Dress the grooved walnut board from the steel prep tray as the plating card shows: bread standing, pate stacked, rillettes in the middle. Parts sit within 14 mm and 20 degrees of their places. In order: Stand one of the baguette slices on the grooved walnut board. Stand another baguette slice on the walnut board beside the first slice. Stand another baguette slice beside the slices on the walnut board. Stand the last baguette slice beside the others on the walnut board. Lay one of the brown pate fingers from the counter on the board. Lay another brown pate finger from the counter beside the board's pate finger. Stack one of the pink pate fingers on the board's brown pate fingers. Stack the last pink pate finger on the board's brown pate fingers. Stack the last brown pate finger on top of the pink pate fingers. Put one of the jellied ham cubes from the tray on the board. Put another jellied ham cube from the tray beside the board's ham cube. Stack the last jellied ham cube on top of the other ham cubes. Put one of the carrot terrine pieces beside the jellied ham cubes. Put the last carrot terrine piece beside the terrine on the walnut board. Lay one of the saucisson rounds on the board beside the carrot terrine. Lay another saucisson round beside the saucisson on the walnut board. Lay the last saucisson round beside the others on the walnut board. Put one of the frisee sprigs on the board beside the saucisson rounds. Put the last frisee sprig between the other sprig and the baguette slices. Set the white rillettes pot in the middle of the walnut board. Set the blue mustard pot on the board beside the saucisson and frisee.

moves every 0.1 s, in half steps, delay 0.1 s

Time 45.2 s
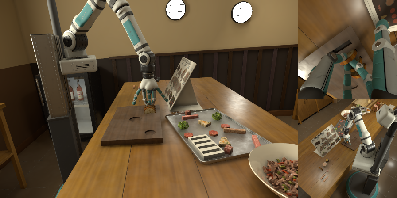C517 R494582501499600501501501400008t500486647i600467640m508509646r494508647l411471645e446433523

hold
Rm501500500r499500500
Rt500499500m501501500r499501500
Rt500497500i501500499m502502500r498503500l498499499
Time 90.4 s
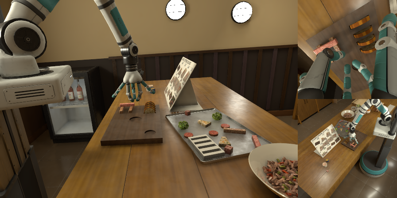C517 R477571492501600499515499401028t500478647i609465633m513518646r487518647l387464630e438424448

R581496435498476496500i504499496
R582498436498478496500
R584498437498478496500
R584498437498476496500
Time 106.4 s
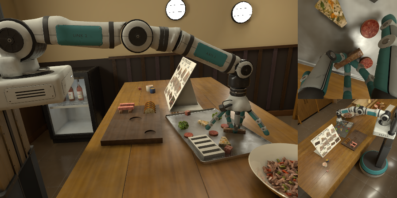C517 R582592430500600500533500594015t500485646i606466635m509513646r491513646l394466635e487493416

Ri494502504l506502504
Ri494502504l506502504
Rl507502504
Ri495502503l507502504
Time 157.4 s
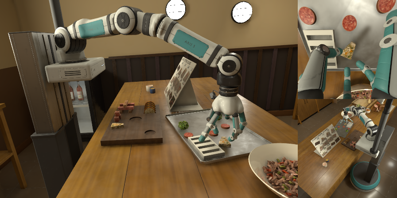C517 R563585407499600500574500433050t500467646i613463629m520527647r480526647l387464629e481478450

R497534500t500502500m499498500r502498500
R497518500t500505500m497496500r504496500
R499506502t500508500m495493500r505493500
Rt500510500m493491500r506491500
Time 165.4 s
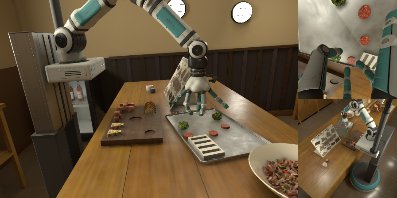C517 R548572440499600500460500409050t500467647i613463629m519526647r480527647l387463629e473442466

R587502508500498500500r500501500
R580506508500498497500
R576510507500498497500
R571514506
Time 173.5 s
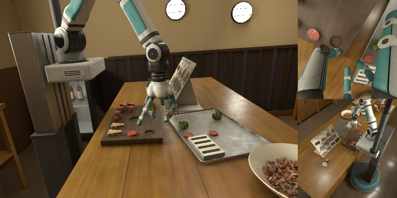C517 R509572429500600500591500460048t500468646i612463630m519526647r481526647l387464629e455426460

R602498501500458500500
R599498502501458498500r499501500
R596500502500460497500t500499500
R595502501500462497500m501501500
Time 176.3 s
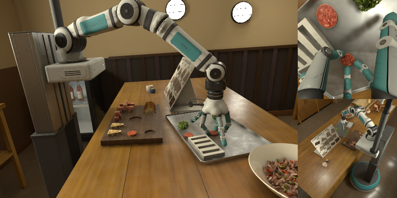C517 R560593429500600500595500530034t500475646i609464633m515521646r485521646l390464632e483469459

Ri493502505m496494497r503495498l506502505
Rt500506498i495502504m497495498r502496499l506502505
Rt500505498i496502503m497496498r501497499l506502504
Ri496502503l506502504
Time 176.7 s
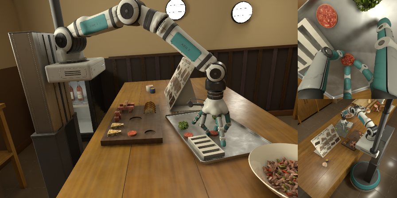C517 R560593429500600500595500530034t500476646i602467638m515521646r485521646l397467637e483469459

Ri498501501r502497498l506502504
Ri498500501m498496498l507502504
Ri498500501
Ri497501502
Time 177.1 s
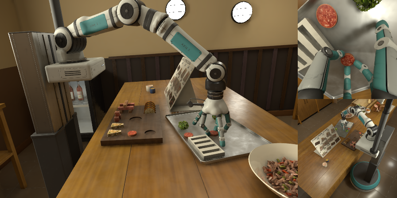C517 R560593429500600500595500530034t500476646i599468641m515521646r485521646l405469642e483469459

R497486500l503501502
R497468500
R483452503500502500500
R457440506
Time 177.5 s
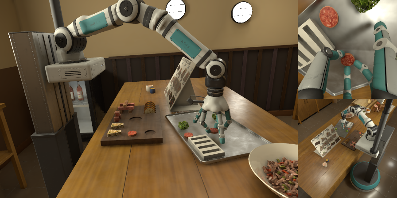C517 R560588429501600500596499530034t500476646i596469642m515521646r485521646l408470644e482467459

R433440509500504500500
R414456510500504500500
R403474512499504502500r502497499l500500499
R400484513499506502500i499500500
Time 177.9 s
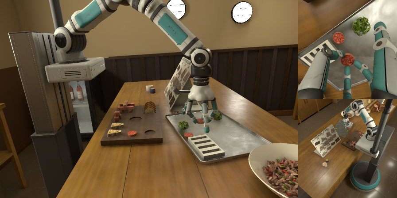C517 R544578431501600500596499527034t500476646i596469642m515521646r485521646l409470645e475449460

R398490513m497495498r503497499l501500500
R396494512502504501500
R395496514502506501500i497501501
R395498514500506503500i496501502l501501501
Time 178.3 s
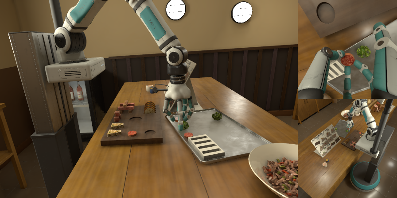C517 R522576434501600500597499523034t500476646i594469643m515521646r486521646l409470644e465435461

R398498513499506502500i496501502
R401500511i497501501r502496498
R406502512502504501500i498501501l501500500
R410502512500506503500
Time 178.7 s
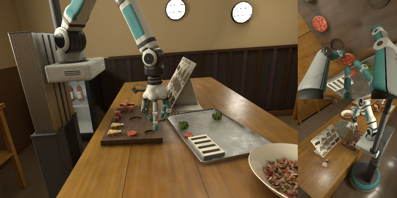C517 R499576436501600499598500520034t500476646i590471645m515521646r486521646l410471645e456426462

R414504510t500505498r502497499
R420510509500504500500l499500500
R430516509i501500500
R441524507499502502500m497496498
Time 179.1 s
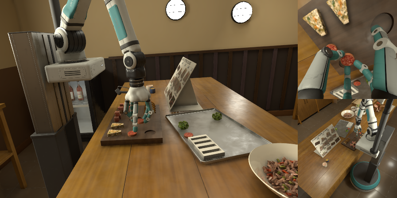C517 R481578439500600500599500516034t500476646i589471645m515521646r485521646l410471645e449422461

R459530506499502502500t500502499m499498499r501498499
R482534502t500500499i499500500m500499500r500500499l501500500
R494528501t500499500m501500500r500501500
R498514499m501501500r499501500
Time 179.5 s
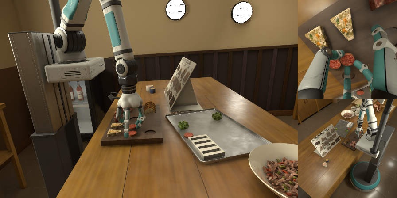C517 R475585439500600499599500515035t500474646i590471645m515521646r485521646l411471645e451424457

R497504500t500499500r499501500
Rt500499500m501501500r499501500
Rt500497500m501503500r498502500
Rt500497500i511497494m501502500r498502500l489496494
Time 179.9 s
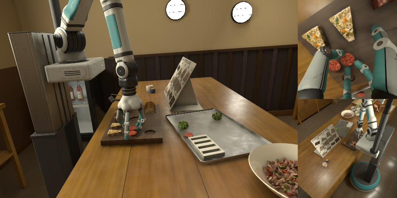C517 R474587439500600499599500515038t500473646i589471645m516522646r484522646l411471645e452426456

R500498500t500497500i513496492m501502500l487496492
R500488500i513496492m501501500r499502500l487496492
R500472500i512496491l488496491
R515456496501494498500i509497493l491497493
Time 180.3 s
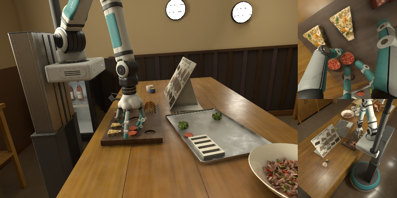C517 R475585439500600499599500515044t500470646i602467637m518525646r482524646l398467637e452425456

R540446492501486498500i507497494l493498494
R566450486500478500500i505498496l495498496
R586466482500472500500l497499498
R594480481500468500500i502499498l498499498
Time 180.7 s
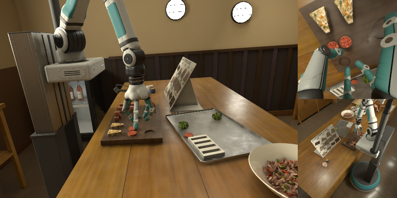C517 R486575437500600499596500527045t500470646i611464630m518525646r482525646l389464630e448420461

R595490479498468499500i501500499l499500499
R595494479500468497500
R594498481500468497500
R592500481498468499500
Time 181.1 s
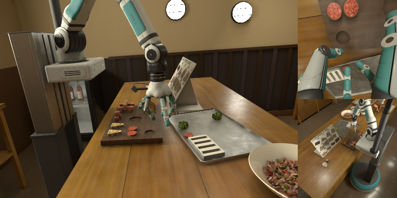C517 R507573433501600499586500550045t500470646i612463629m518525646r482525646l388464629e455425462

R586502482498470499500
R582506485500472497500
R576510486500476497500
R561514487500480497500
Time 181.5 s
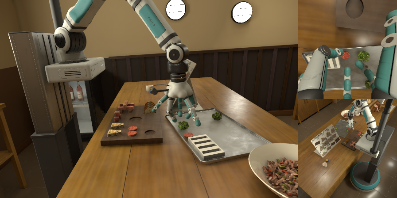C517 R527574429501600499573500568045t500470646i613463629m518525646r482525646l388464629e464434460

R541518490500486497500
R523514495498492499500
hold
R499500502
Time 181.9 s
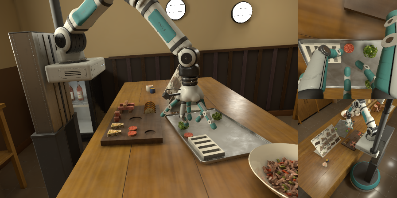C517 R535578427502600499566500575045t500470646i613463629m518525646r482525646l388464629e470442459

R497498500
hold
R497506500
R497518500500498500500
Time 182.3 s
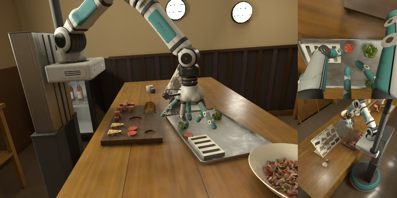C517 R535578427502600498566500575045t500470646i613463629m518525646r482525646l388464629e470442459

R499532502500496500500
R499544502
R496544502500498500500
R496536502
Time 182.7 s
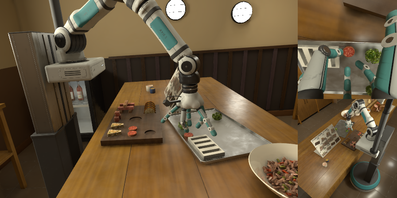C517 R535586428502600499565500576045t500470646i613463629m518525646r482525646l388464629e472446458

R497526500
R497520500
R497512500t500503500m498497500r501498500
R494508501t500506500m497496500r503495500
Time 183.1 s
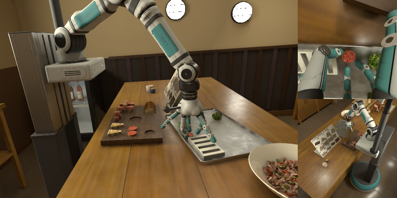C517 R535592428502600499564500576045t500470646i613464629m518525646r482525646l388464629e474451457

R493502503t500504500r505493500
R492502504t500504500m497496500r502497500
Rt500499500m501500500r502497500
R493502503t500502499m499498499r500499500
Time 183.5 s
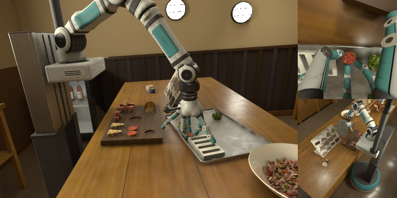C517 R535592428501600499565500576035t500474647i612464630m515522647r486520646l388464629e475451457

Rt500505498i498500502m498495498r502497499l502501502
Rt500509496i496501504m496493496r503496497l505501504
Ri494502505m495493496r504496497l506502505
R498502503t500508497i494502505m495492496r503497498l506502505
R505502503t500503499i494502505m498494498r500500501l506502505
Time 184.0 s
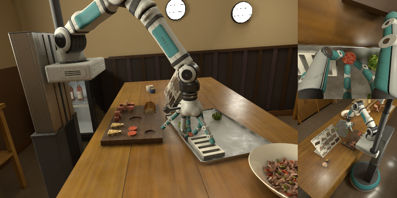C517 R535592428501600499565500576030t500476645i610464631m515522646r488516644l391465632e475451457

R511504505i494502505m498494498l506502504
R518504506r499501501l505502504
R518502506i494502505l505501503
R511502505
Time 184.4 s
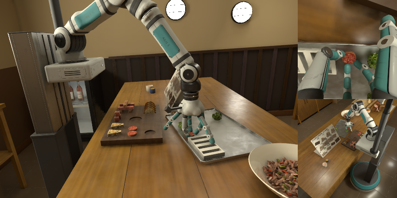C517 R537592429501600498565500576030t500476645i605466636m515521646r488516645l398467637e476452457

R505504503t500501500i499500501m499498500l501501501
Rt500501500i502499498m501500500l498500499
Rt500499500
Rm501501500r499501500
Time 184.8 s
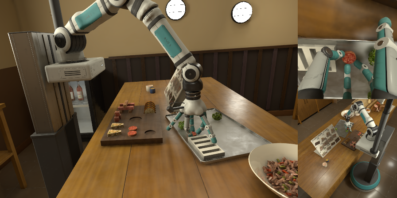C517 R539592429502600498565500576031t500476646i603466638m515521646r488516645l399467638e476453458

Rt500499500
R499502502t500499500m501501500r499502500
Rt500497500m501502500r498503500
Rm502502499
